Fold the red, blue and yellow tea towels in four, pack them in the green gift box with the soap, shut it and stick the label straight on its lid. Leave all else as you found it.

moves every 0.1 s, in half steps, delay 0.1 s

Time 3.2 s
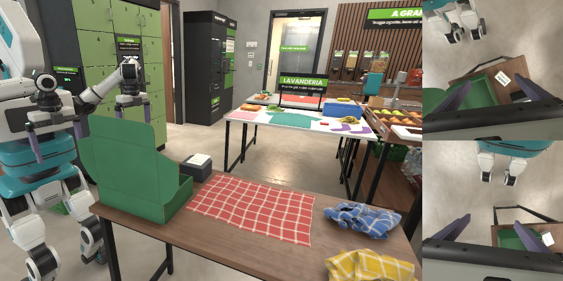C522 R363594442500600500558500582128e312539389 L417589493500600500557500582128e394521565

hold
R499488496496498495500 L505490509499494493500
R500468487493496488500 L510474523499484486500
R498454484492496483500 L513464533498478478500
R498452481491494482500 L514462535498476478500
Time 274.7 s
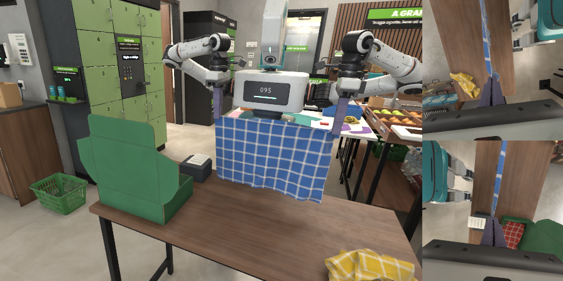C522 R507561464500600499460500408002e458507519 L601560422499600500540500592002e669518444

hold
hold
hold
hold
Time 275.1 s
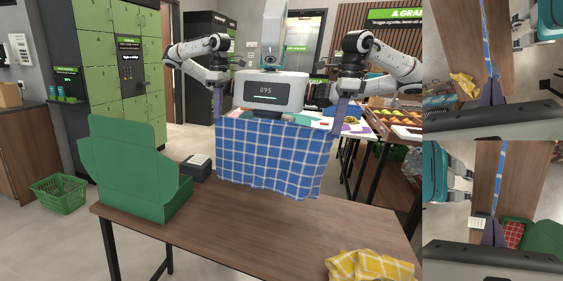C522 R507561464500600500460500408002e458507519 L601560422499600500540500592002e669518444

hold
hold
hold
hold
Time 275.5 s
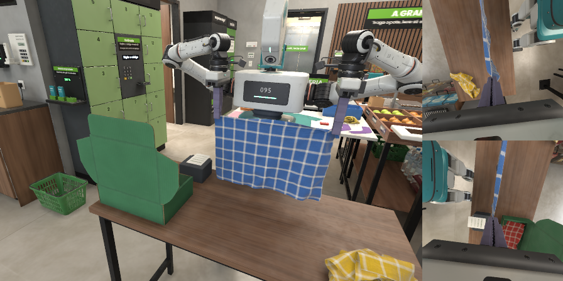C522 R507561464500600500460500408002e458507519 L601560422499600500540500592002e669518444

hold
hold
hold
hold
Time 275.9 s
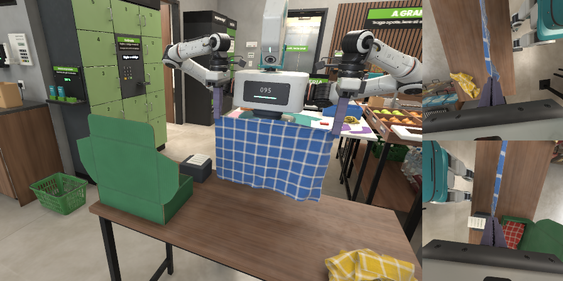C522 R507561464500600500460500408002e458507519 L601560422499600500540500592002e669518444

hold
hold
hold
hold
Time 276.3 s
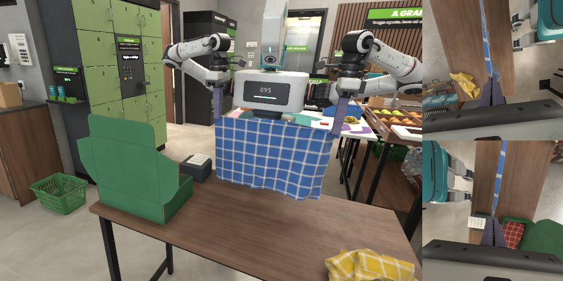C522 R507561464500600500460500408002e458507519 L601560422499600500540500592002e669518444

R502506503 L508506501
R507512505 L511512504
R508514504 L512516506
R508514504 L512516506
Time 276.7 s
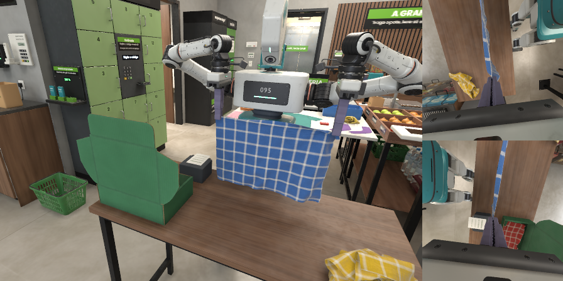C522 R509562464500600500460500408002e458507519 L602562423499600500540500592002e670519444

R510514503 L512516506499500498500
R510514503 L511516504
R503516500 L507518499
R498520497 L501520494
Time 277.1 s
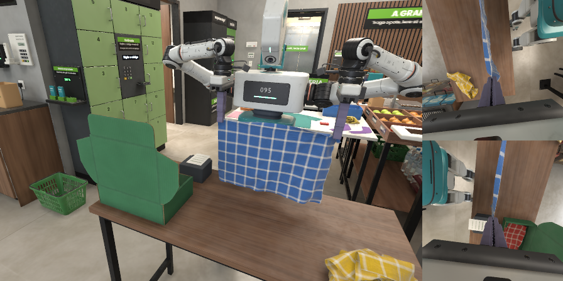C522 R511565465500600500460500408002e459508518 L604566424500600500540500592002e672522445

R495522494 L499520493
R495522491 L498520491
R493522488 L497522487
R492522483 L494524482
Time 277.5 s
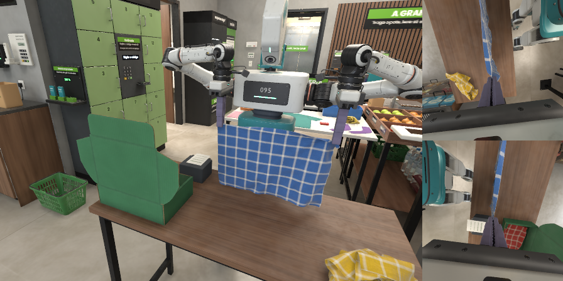C522 R510570463500600500460500408002e458509517 L604569423500600500540500592002e672523445

R490522480 L494522479
R490522480 L494522479
R490522480501500502500 L494522479
R490522480 L493522478499500498500
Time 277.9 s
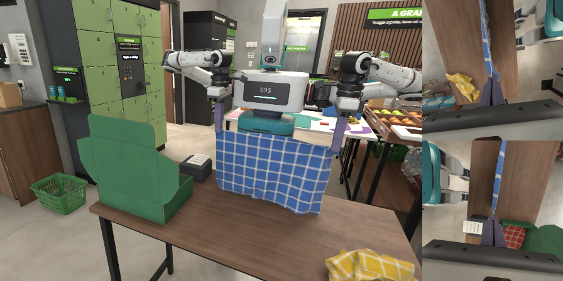C522 R508574459500600500460500408002e458512515 L602574419500600500540500592002e671524443

R487526477 L490524475
R486526473498500501500 L491526472497500500500
R485526471 L489526470e492502493
R486526473497500502500 L491526472497500500500e489500493
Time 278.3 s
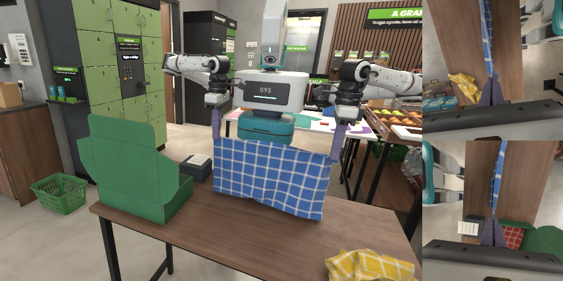C522 R506580453499600500460500408002e459515511 L599580413500600499540501592002e668525441

R486526473 L489526470e492504493
R486526473497500502500 L489526470497500500500
R485528471 L489526470496500501500
R485528471e504508489 L489526470
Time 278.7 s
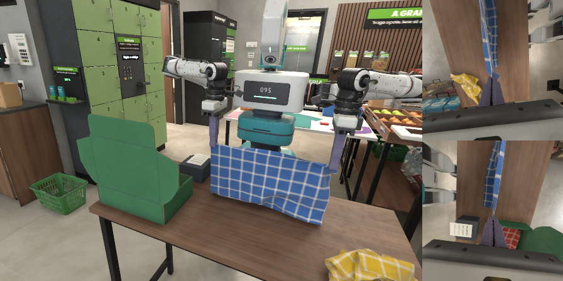C522 R503585447498600498460498409002e459518509 L596585407499600497540503592002e665526439

R485526471497500502500 L491526469
R485526471 L492528471497500500500
R486528473 L491526472
R486526473497500502500 L489526470496500501500
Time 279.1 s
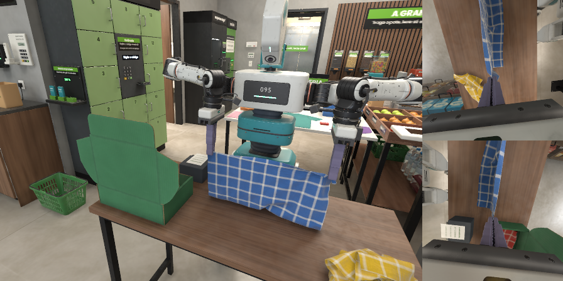C522 R500591441498600497460496409002e461521506 L594591401499600496540504592002e662528437

R486524473 L491524472
R487522474497498502500 L492524473496500501500
R486524475496498501500 L492522473
R486524475496500501500 L492522473496500501500
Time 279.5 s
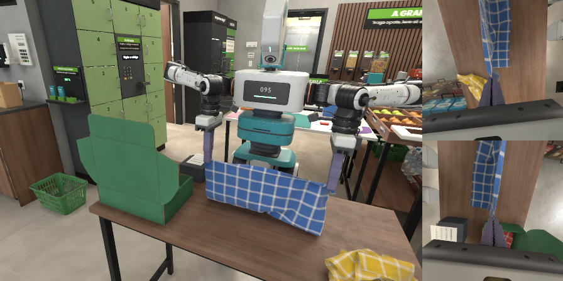C522 R498595436497600495460494408002e461523504 L592595396498600494540506591002e660529435

R486522475495500504500 L492522473496500501500
R487522474495500504500 L492522473496498501500
R486522475 L492522473496498501500
R486524475497500502500 L492522473496500501500
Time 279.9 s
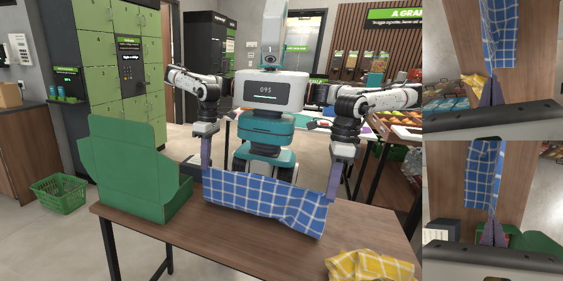C522 R496600431496600492460491409002e462526502 L589600390497600492539509591002e657531434

R486524475495500504500 L491522472496500501500
R487522474 L493524472496500501500
R487522474497500502500 L492522473494500502500e489502496
R487520477497500502500e508506491 L493520475
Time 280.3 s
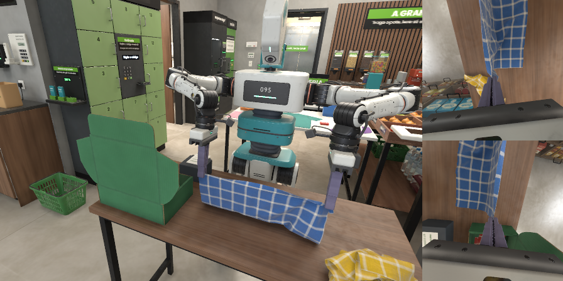C522 R494604425495599489460488409002e464529500 L587604385495599489540512591002e654533432

R489512486497500502500 L498512484
L501506494
hold
hold
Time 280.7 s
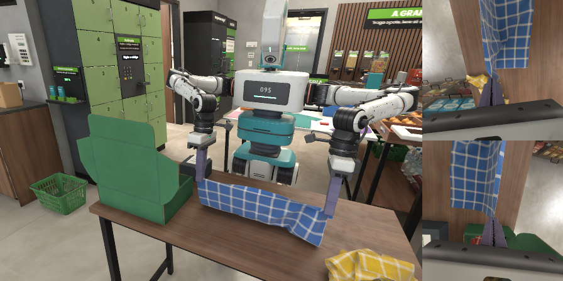C522 R492606423494599488460486409002e465529499 L586606382495599488540514591002e652533431

R497502500
hold
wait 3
R494502492494498505500 L500502490494500502500
R489502483488498507500 L496504482488500504500
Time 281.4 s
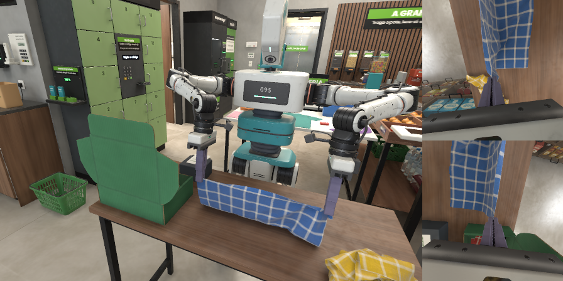C522 R492607422493599486461484409002e465529499 L585606381494599486540515591002e652533432

R488502479485500507500 L492504481485500504500
R487502477485500507500 L492502481485500504500
R486502478485500507500 L492502481487498505500
R488502479485500507500 L492502481487498505500
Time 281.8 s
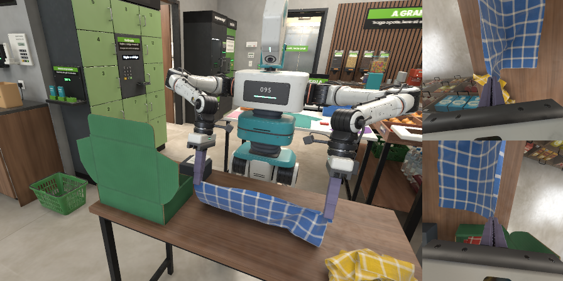C522 R490607417489596475461473412002e463529500 L583607377490597476538526589002e654534432

R488502479486500508500 L492502481485500507500
R488500479485500510500 L492502481485500507500
R490500477483498508500 L494502479487500505500
R488500479485498507500e497496505 L492502481487500505500
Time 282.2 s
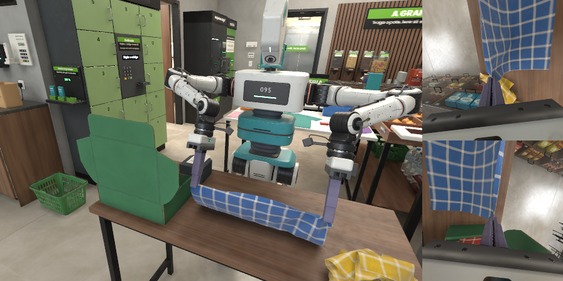C522 R488607413484592464464460416002e462530501 L581607373486593466537537585002e656535433

R490502480487500505500 L492502483487500505500
R491498479487500505500 L493502485487500505500
R494500489491500505500 L495500491
R498500497 L499500496
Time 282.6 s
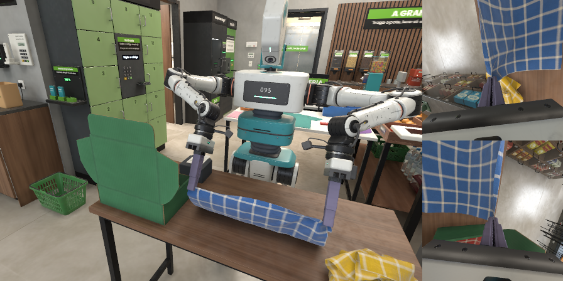C522 R486607409480588456466452419002e462530501 L580607370482589458536545582002e657537433

hold
L500500500
hold
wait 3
R504502512 L505502513497500500500
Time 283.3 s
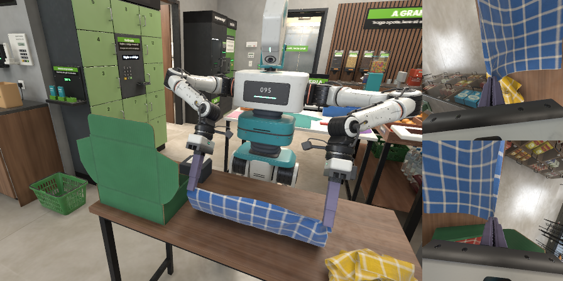C522 R486607409480588456466452419002e462530501 L580607370482589458536545582002e657537433

R506506523 L509504528
R507506528502500499500 L510506535498500501500
R508506527 L509506534e521494511
R508506527 L510508533498500501500
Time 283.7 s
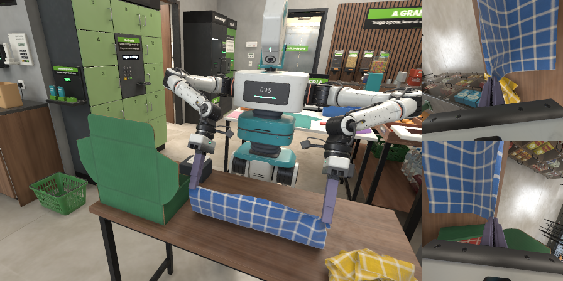C522 R487608413481588456466452419002e460530503 L581608375482588457535547581002e661537435

R508508527502502499500e491494512 L510506533
R510510525499502498500e493498508 L511510530498500501500
R508514524498500501500e492500509 L510514523498500501500
R507518522497500502500e493502508 L509518521498500501500
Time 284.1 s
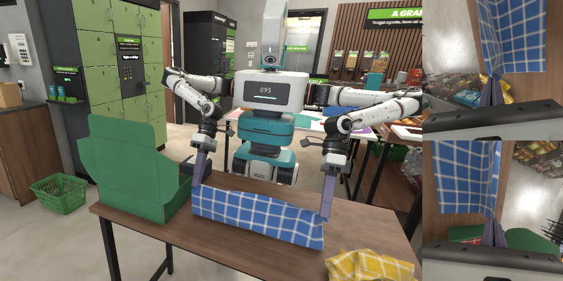C522 R489610419481588456465452420002e458529506 L584610383481588456535548580002e666537438

R509516521e492504509 L510518523496500501500
R510516523498500501500e487522510 L510516523
R510516523497500502500e483550511 L510514523497500502500
R509516521496500501500e481564515 L510516523
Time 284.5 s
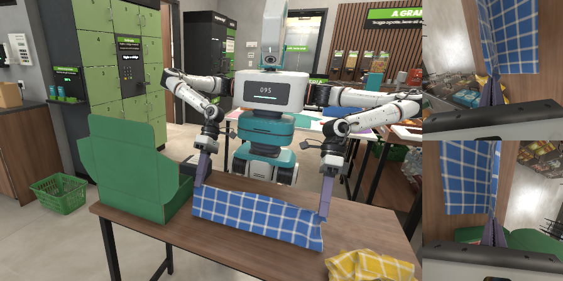C522 R491613424480587455465450420002e456531507 L585613387480586454535550579002e669539439

R509516521496500501500e481566518 L509516521496500501500
R510516523e486562518 L509516521
R509516521497500502500e491560517 L510516523497500502500
R508518519497500502500e495552514 L510518520497500502500
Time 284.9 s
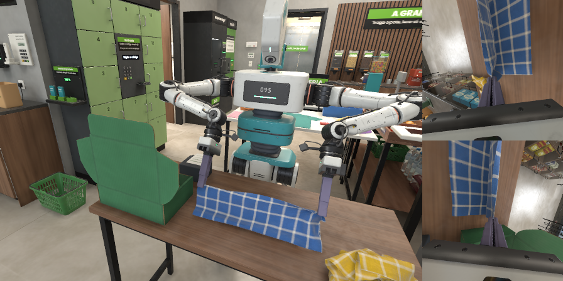C522 R493617428480585452466448422002e453545511 L587617392479585452534553578002e672540441

R506520518497500502500e497552515 L509520518
R508520517496500501500e498550517 L508520517497500500500
R508518517496500501500e500544516 L508518517496500501500
R508520519497500502500e501542514 L509520518496500501500
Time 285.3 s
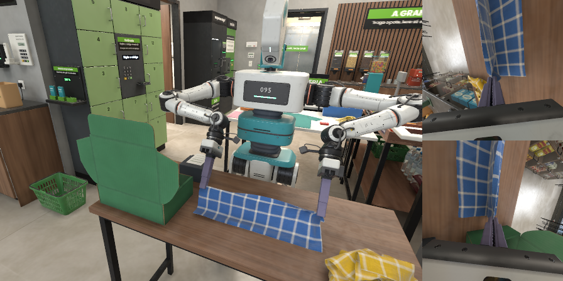C522 R495621433479584450467446423002e452557514 L589621396478584450534555577002e675542443

R508520519497500502500e504540515 L509520518497500502500
R506520518497502502500e504538515 L509520518497500502500
R508520517496502501500e505540516 L509520518
R508520517496500501500e504536518 L508520517496500501500e509518508
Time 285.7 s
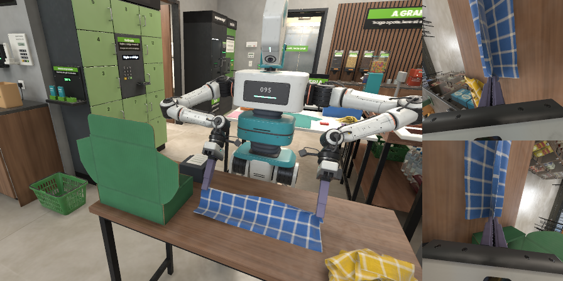C522 R497625437477582448467443424002e453566518 L591625400477582447533557575002e677545445

R506520518497500502500e504532518 L505518516e510524510
R507516515497500502500e505528513 L507516515
R506514511e503522513 L507516512498500501500
R506514511e503518510 L505514509e506514508
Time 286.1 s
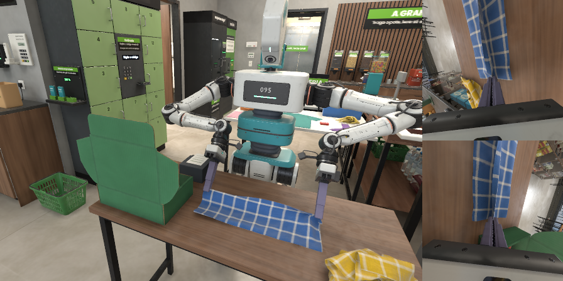C522 R499630441477581446468441426002e454574522 L593630404477581446533559574002e679549447

R503514510498500501500e503516510 L505514509e506518508
R503514510e503516510 L505514509e506518508
R505514509e503516510 L505512509498500501500e507518509
R505514509e505516509 L506512511e507518509
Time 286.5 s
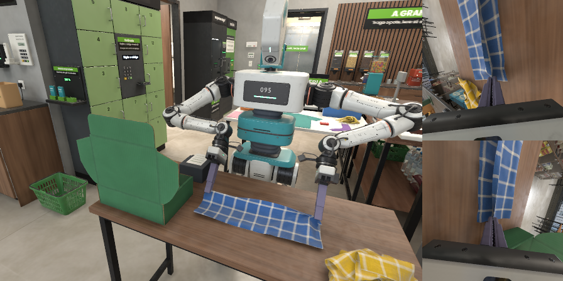C522 R499632443476580445468440427002e454577524 L594633406476580445532560573002e680552449

R505512509498500501500e503514510 L505512509e506518511
R503506508e503510508 L502508506
R500502503e500504503
hold
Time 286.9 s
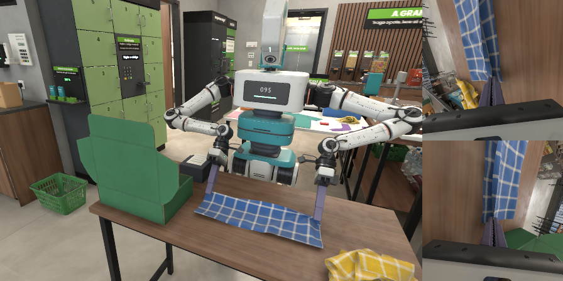C522 R500635445476580445468440427002e455580525 L595635408476580445532560573002e681556451

hold
hold
R501498502500500500510 L501500502499500498510
R501498502503498500518e504508505 L501498502499500498518
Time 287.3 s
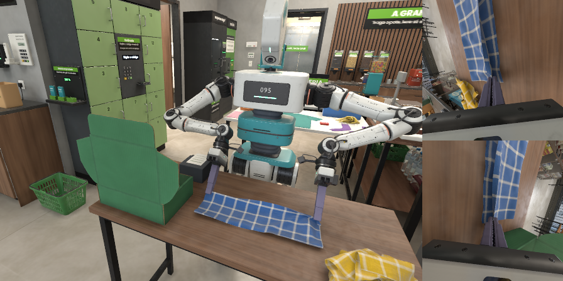C522 R500635445476580445468440427002e455580525 L595635408476580445532560573002e681556451

R501498502e505512506 L501498502502500499500
R502500503503498500500e504512505 L501498502502502499509
R502500503503498500500e504512505 L502498503500502497500
R502498503503498500500e505512506 L502500506503502498500
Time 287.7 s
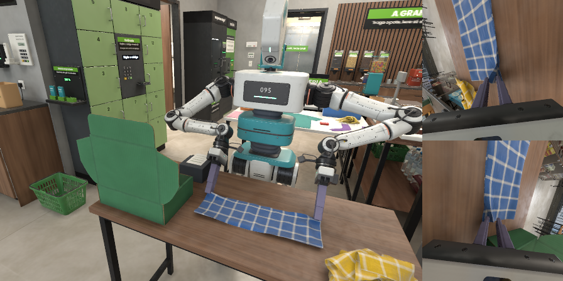C522 R500635445477581446469441425020e456582526 L595635409477580445534559573021e681555451

R502498506503498500500e505510506 L499500506503502498500
R503500508503498500500e505512506 L502500506
R507498515509498498500e508516507 L508498517506502495500
R511496524513498495500e512518506 L514496527512504493500
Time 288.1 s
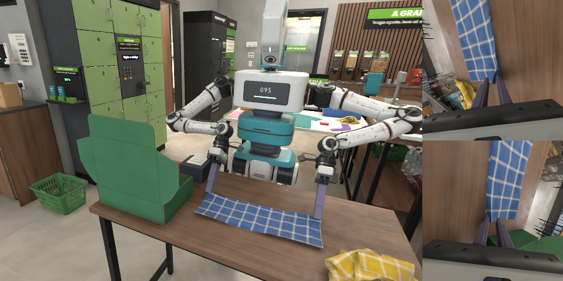C522 R501634447478582448471443423020e457585528 L596635410478582447536557574021e681555451

R513496530516498495500e511518504 L513494530514504492500
R513496533516498495500e507510499 L512496531515504490500
R513494530515498496500 L513496530515504490500
R512492529516498495505 L512494529515504490506
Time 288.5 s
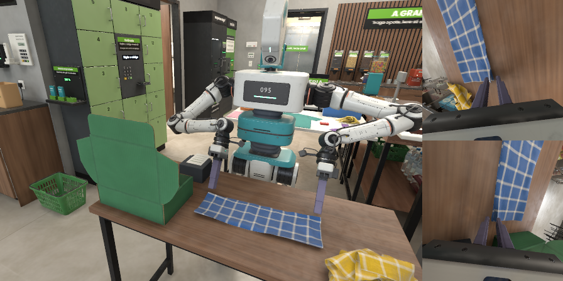C522 R504633454482589459470455416020e459588528 L599633418482589459542545579021e683552451

R510480525518498494500 L498486524514512489500
R506468518518500494508 L484476518515520486510
R504462515519500492500 L481472515517520486500
R504460515518500491511 L480470513517520486504
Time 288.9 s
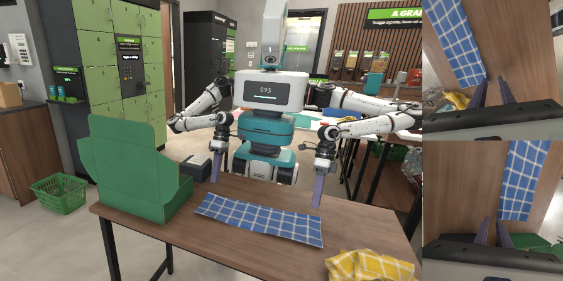C522 R506627459488595472469469410028e459585524 L597629422487595471555531577031e679551448

R505460516518500491500e499476473 L481472515517522486500
R504460515519500492504e495468471 L481472515515522486505
R504460515519500492500e492460471 L481472515515522486500
R504460515518500494500e490458475 L480470513516522488505
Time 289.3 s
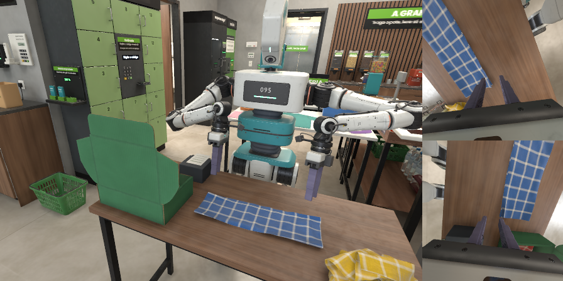C522 R507619462493598484467482407035e459581519 L593623425492598483569518571040e674549443

R501468512512500496500e489462483 L471474505511526491500
R497478510508500497500e488472494 L463480498505528493505
R495482509e490480500 L461480492502530496500e459488476
R495482507503500498503e490478500 L460480491502530499505e461486480
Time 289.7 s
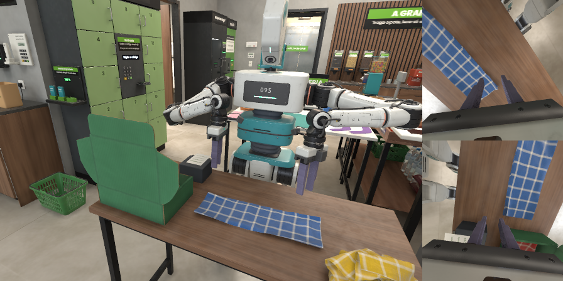C522 R507612464497600492467491406035e457573516 L586618426496600491583508556050e665547437

R495480507e490474500 L459480494503530498500
R496480508504500499505e488478501 L459482494503532498505
R496480508e492476499 L461482492502532499500
R496482508504500499500e490476500 L461480492500530497505
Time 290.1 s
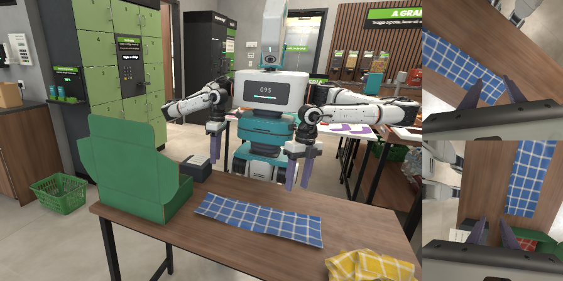C522 R506607466498600494467494406040e454567516 L576613424496600495595505532060e654544431

R496482508e490478503 L459480494500530497500
R495480507503500498500e491476502 L459480494503530498505
R496480508e493474501 L461480492503530498500
R496480508503500498503e492478503 L461480492500530497505
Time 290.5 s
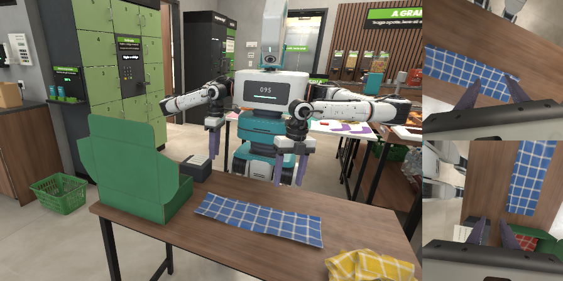C522 R505604468499600496467496406040e453563516 L568609423498600497599503512070e646542429

R496480508e492476503 L461480492500532497500
R496482508504500499505e493472501 L459480494503532498505
R496482508e492478503 L461482492503530498500
R495482507e494482505 L464482493502528499500
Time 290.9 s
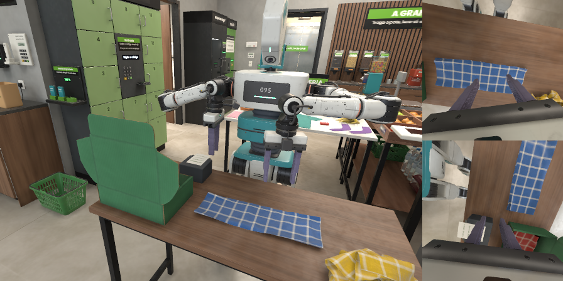C522 R504599470500600499467499406045e450556517 L559604421500600499599500484080e634540427

R497488505502500499500e497486502 L476488496500518500500
hold
hold
hold
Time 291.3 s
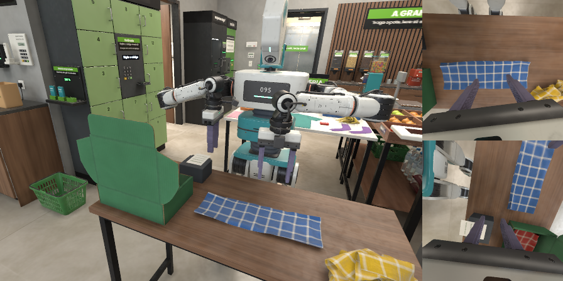C522 R504597470500600500467500406045e450554517 L556602420500600499597500476080e630539427

hold
hold
L489526496500502500500
L477552493502506499503
L472560494502510499500
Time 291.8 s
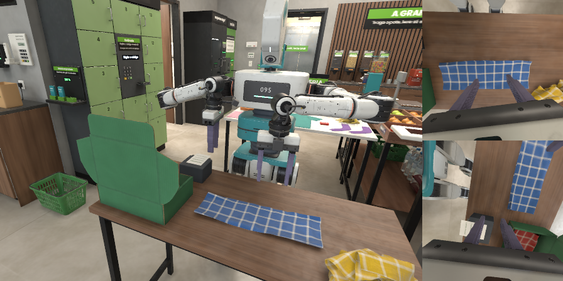C522 R504597470500600500467500406045e450554517 L554606420500600500597500475080e630540427

L474558493500510500500
L474560493498508501500
L474560493498508501504
L473558491500508500500
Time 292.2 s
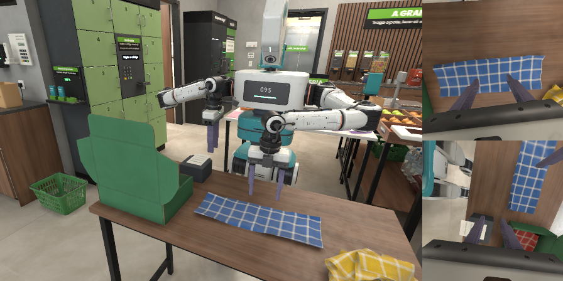C522 R504597470500600500467500406045e450554517 L547621418500600500595500468080e622548427

L475556491500508500500
L486544495
L496532498e496506501
L500526500e498508501
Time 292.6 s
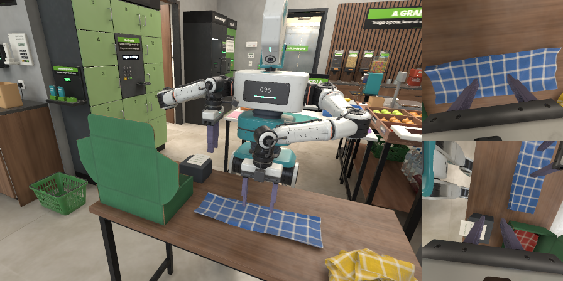C522 R504597470500600500467500406045e450554517 L544631417501600500593500464084e617553428

L500524500e498510501
L500526500
L500524500
L500516500500502500500
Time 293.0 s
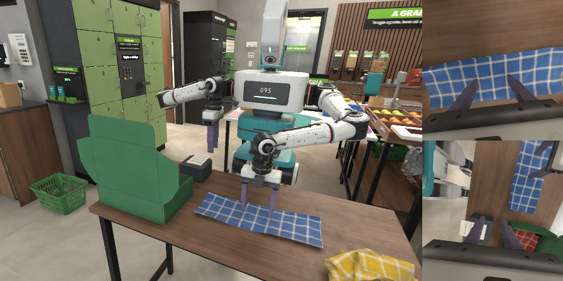C522 R504597470500600500467500406045e450554517 L544637417500600500594500465084e617555428

hold
L500500500500500500500
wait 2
L500504500
L500508500
